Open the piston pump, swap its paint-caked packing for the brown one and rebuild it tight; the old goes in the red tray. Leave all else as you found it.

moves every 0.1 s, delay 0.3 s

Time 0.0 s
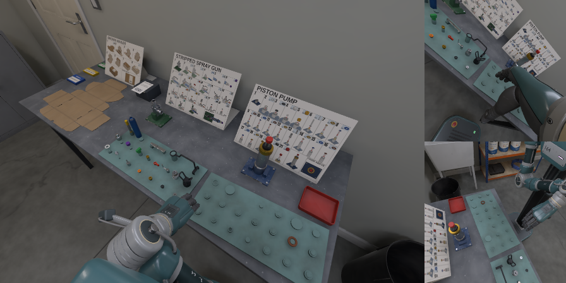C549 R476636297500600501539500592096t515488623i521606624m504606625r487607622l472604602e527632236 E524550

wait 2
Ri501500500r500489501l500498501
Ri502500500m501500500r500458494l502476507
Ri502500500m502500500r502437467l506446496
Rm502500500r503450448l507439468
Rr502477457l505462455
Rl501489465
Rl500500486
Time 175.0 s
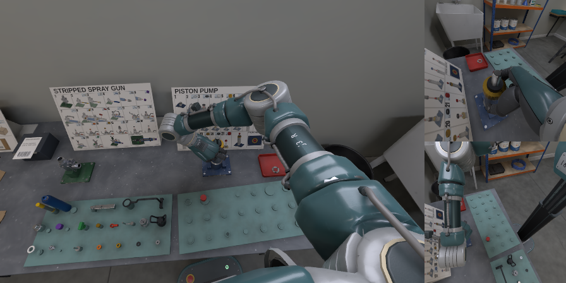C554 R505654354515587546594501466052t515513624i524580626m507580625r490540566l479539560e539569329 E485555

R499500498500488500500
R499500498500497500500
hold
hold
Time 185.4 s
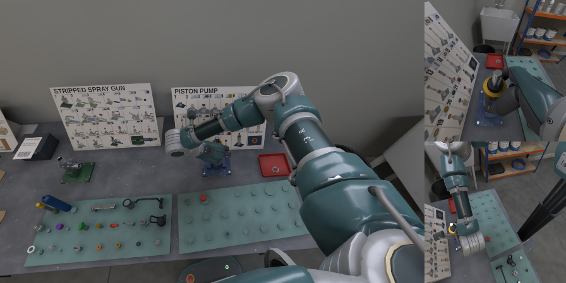C554 R506655354503588548600501493051t515514624i524580625m507580625r490540566l478539560e543567330 E485555

hold
R499500499
R499500499500500500500
hold
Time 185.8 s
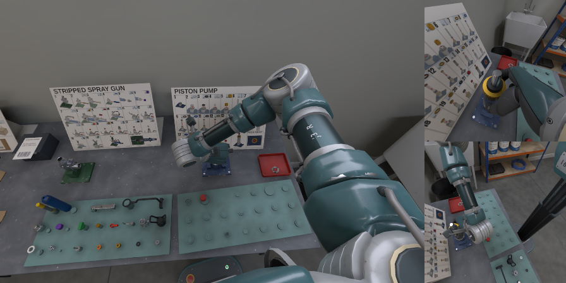C554 R505655354495588548600501509051t515514624i524580625m507580625r490540566l478539560e545564330 E485555

Rt500505500i500495500m500495500
hold
Rt500505500i500495500m500495500
Rt500504500i500499500m499500500
Rt500504500m500501500
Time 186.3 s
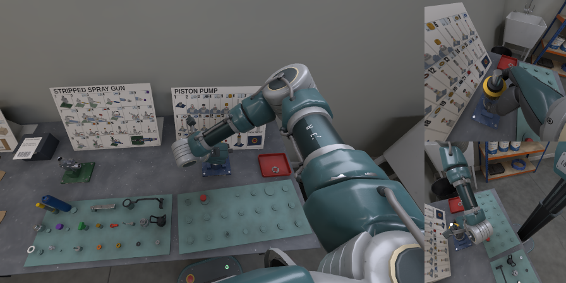C554 R505655354495588548600501509045t515517624i524577626m507577625r490540566l478539560e545564330 E485555

Rt500506499i499496499m500496499
Rt502522494i499486497m500487496r500500498l501501498
Rt504536487i498478495m499479493r500500497
R499499498500507500500t505541484i498476494m499477492r500500497l501500497
R498499499500519500500t505541483i497475493m499477492r500500497l501500497
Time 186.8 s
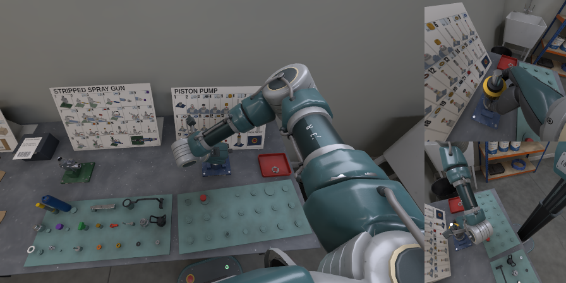C554 R505655354495588548600501509040t515521624i524575625m506576625r490540566l479539559e545564330 E485555

R497499499500533500500t505542483r500500497
R496500500501545499500t505542482r500500497l500500498
R495500501501553499500r500500497l500500498
R495500502500555500500
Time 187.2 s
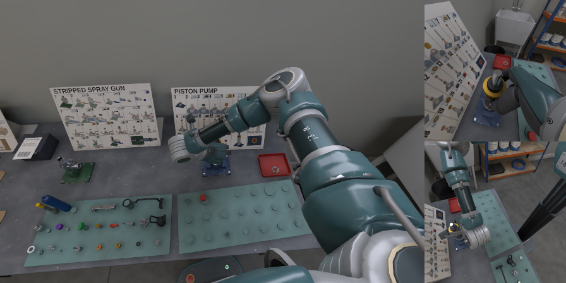C554 R505655354507588547598501482037t514521624i524574625m506573625r490540562l479539556e541568329 E485555

R497500502500555500500r500501497l500501498e477517492
R498500502501554500500
R498500503501554499500
R499500503501554500500r499501499l500501498
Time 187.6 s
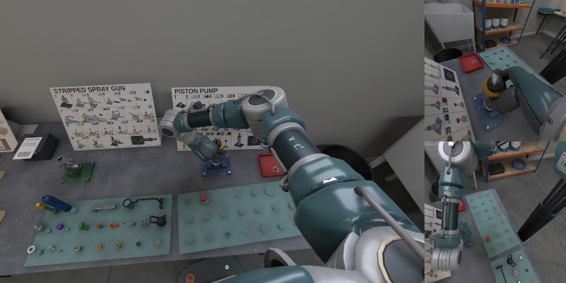C554 R505655354539588527555501417037t514522624i524574625m506573625r490540559l479540553e531577326 E485555

R501500503501554500500
R502500502501554500500
R503501502501555499500r500501499
R503501501501555500500e560504505
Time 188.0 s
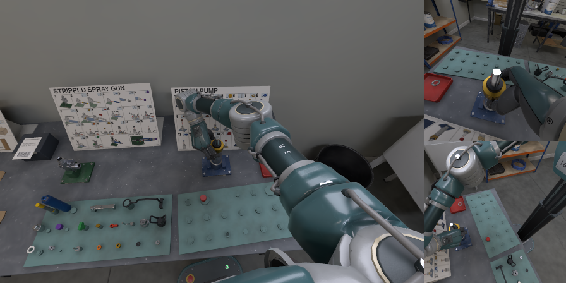C554 R505655355546588485467501405037t515521624i524573625m506573625r490541557l478541551e525582323 E485555

R504501501501554500500
R505501500501555500500
R505501499501555499500e587505478
R505501498502555499500e582500471
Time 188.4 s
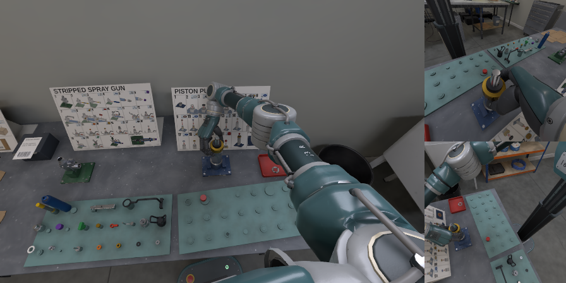C554 R505655355521587456409501459037t515521624i524573625m506573625r490542556l478541551e547585323 E485555

R505501498502555500500e574496465
R505501497502556499500e565491464
R504501496501547499500e547487472
R502500497501531500500e527486485
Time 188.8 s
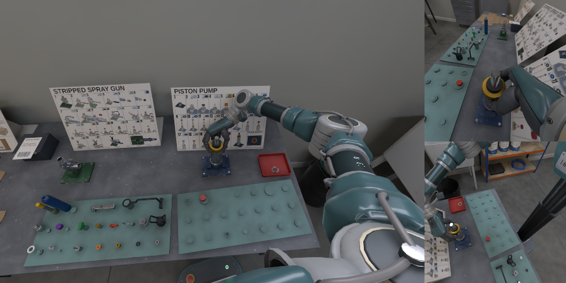C554 R505655355483587455408502539037t515521624i524573625m506573625r490542556l478541551e581585313 E485555

R501500497501520500500
R501500498501516500500e510486498
R501500498501516500500
R501500497501516499500e507489499
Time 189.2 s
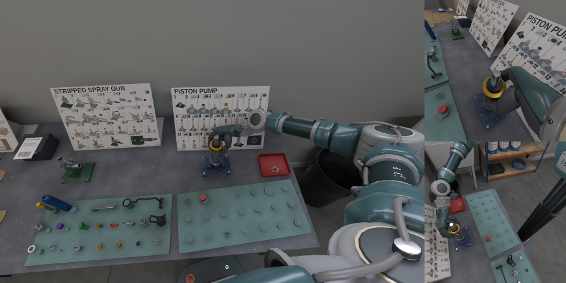C554 R505655355464587467434502575037t514521624i524573625m506573625r490542556l478541551e595579305 E485555

R500500497501516499500
R500501496501516500500e508509487
R500501496501517500500t509543482m499480493r500501499e509522479
R501501496501519499500
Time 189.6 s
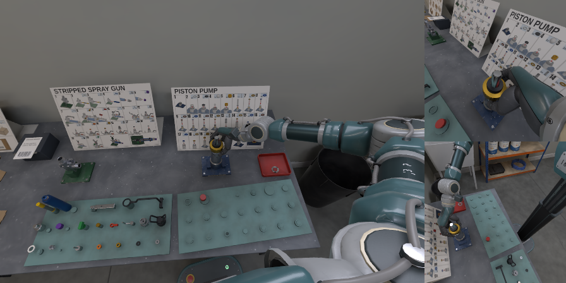C554 R505655355459588475451502587037t512521624i524572625m506573625r490542556l478541551e598575305 E485555

R501501497501520499500t512543482i497478493m499478492
R500501497501520499500
R500501497501520500500
R500501497501519500500t514542482m499477491
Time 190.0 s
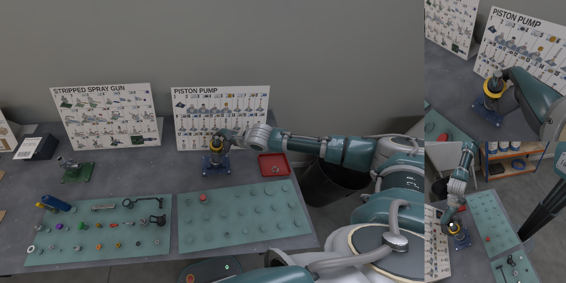C554 R505655355454587486475502597037t509522623i525572625m506574626r490543556l478541551e601584297 E485555

R500501498502517499500e495521485
R500501498502512499500t518542483i496477493m499476490
Rt520542483i495477493
hold
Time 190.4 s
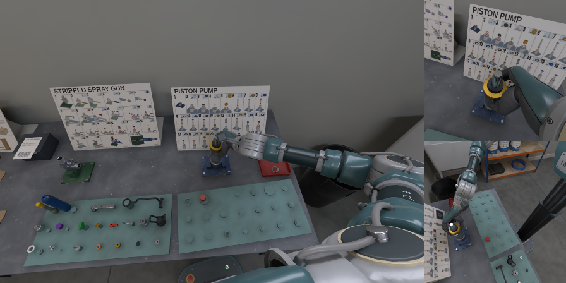C554 R506655355451587500503502600036t505523623i526572625m506574626r490543556l478541551e600593291 E485555

Rt520542482i494475492m500479492
R498501499501502499500
R496501498501505500500
R494500497501508500500t517543481m500483493
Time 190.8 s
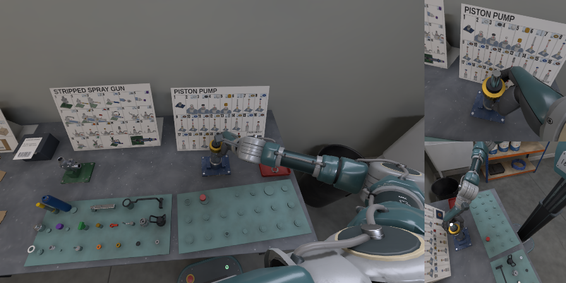C554 R506655355452588501505502600035t510522623i523573626m505571625r490543556l478541551e599594290 E485555

R493500497501510500500
R493500498500511500500
hold
R492500499501503500500
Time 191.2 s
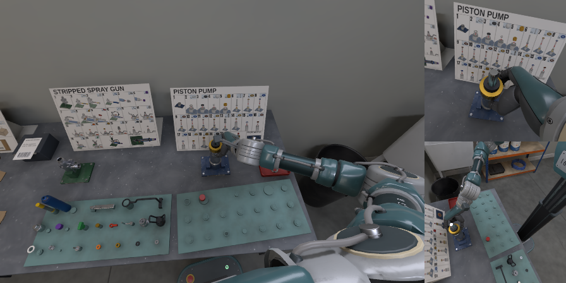C554 R506655355452588506515501599034t511523623i523573626m506570625r490543556l478541551e598597289 E485555

hold
hold
Rt516535488i498479494m500487495
Rt507514497i499492498m500495498
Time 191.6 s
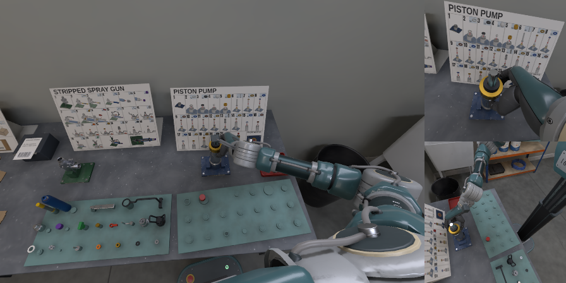C554 R507655355453588509521501598034t510523623i523573626m506569625r490543556l478541551e596598288 E485555

Rt500499500i500501500m500501500
hold
Rt502499500i500502500m500502500
Rt502500500i500502500m500501500
Rt503497500i500505500m500504500r500499501l500500501
Rt505491501i500508500m501510500r500498504l500499503
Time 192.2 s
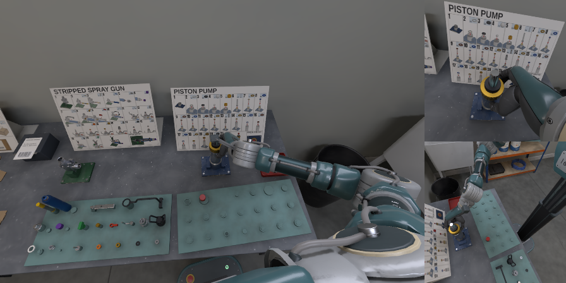C554 R506656355453588509522502598040t508519623i523575626m505573625r490543556l478541551e596599288 E485555

Rt507491501i500506500m501510500r500499504
Rt504496501i501502500m501505500r500499507l501498506
R499498498m500500501r500499505l500500504
R500489498t500502500m500498500r500500503l500500502
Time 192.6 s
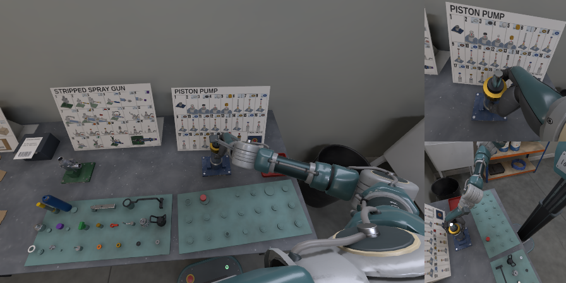C554 R506656355453588509522501598053t512513624i523581626m506580625r490541558l478541553e597599288 E485555

R500478499i500499500r500500502l500500502
R499470500500495500500r500500502l501499503
R498466500500488499500
R499461501500477497500
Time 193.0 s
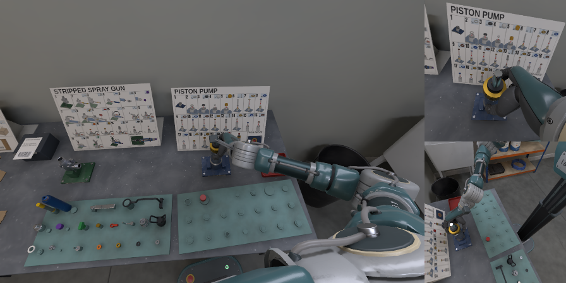C554 R506651355453588510521501598055t515512624i524582626m506581625r490541564l478540557e598598288 E485555

R498458501500467496500r500500501
R496461495501461496500
R492467486502460496500
R487479472503460496500
